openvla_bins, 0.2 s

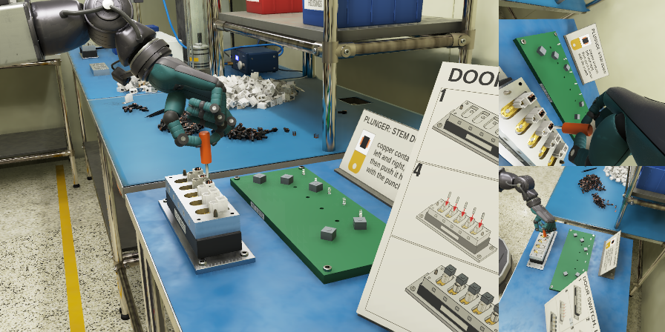R -61 -25 781, 19 96 -19, 94 -12 33, 0, tips 18 35 104, 19 60 104, 7 32 70, -8 29 64, -17 31 56. Base. Camera 368, -4 -94 -34

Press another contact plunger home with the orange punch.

128 131 129 126 128 128 1 128 128 128 128 128 128 128 128 128 128 128 128 128 128 128 128 128 128
